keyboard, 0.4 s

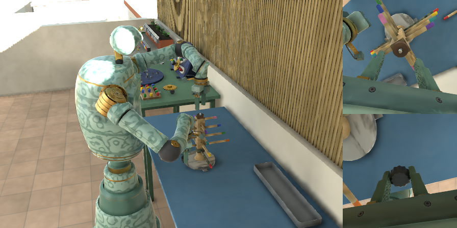R 43 947 1421, -1 100 -2, 18 -2 -98, 34. L 130 711 1557, -1 100 0, 52 1 85, 58. Base. Camera 1058, -1 44 90, 100 3 0

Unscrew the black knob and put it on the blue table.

R> a5 f49 s5 e14 x10
